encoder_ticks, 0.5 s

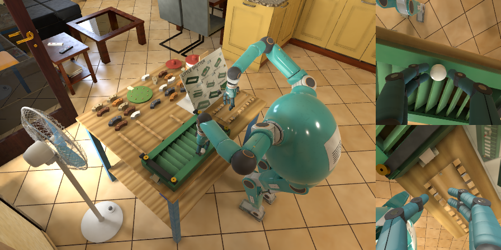R joints 149 36 -91 101 119 -78 126, 395 68 125, 0 0 -100, 82 -57 0, 37, tips 0 -28 146, 12 26 147, -12 26 147. L joints 94 132 -64 133 -67 79 130, 320 414 86, 0 0 -100, -21 98 0, 37, tips 0 28 146, 12 -26 146, -12 -26 147. Torso joints 339. Base. Camera -121 1034 1122, 44 -51 -74, -75 -66 0
3739,2461,1013,3203,3398,1161,3485,37,0,-28,146,12,26,147,-12,26,147,3123,3545,1321,3565,1284,2943,3522,37,0,28,146,12,-26,146,-12,-26,147,339,0,0,2048

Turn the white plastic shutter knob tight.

3739,2461,1013,3203,3398,1161,3485,37,0,-28,146,12,26,147,-12,26,146,3092,3551,1341,3564,1291,2930,3785,10,0,12,142,12,-15,144,-12,-13,144,339,0,0,2048
